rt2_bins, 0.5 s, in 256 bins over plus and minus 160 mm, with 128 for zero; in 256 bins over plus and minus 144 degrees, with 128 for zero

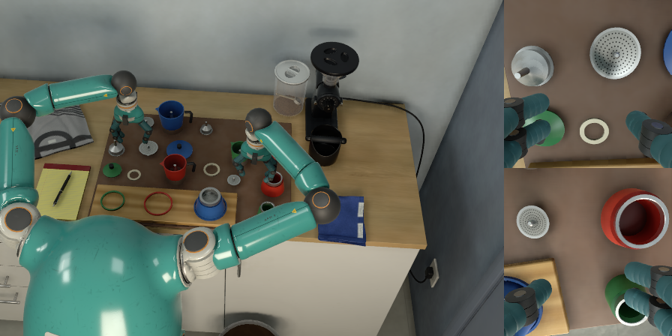R 448 -325 119, 0 0 -100, -1 -100 0, 57, tips 0 -37 145, 12 37 146, -12 37 146. L 534 75 108, -1 0 -100, -1 -100 0, 60, tips 0 39 146, 12 -38 147, -12 -38 147. Base. Camera -676 -410 1551, 62 5 -78, 14 -99 4

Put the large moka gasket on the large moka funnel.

0 128 128 128 128 128 128 140 128 128 128 128 128 128 128 128 128 128 128 128 128 128 128 133 128 128 128 128 128 128 128 128 128 128 128 133
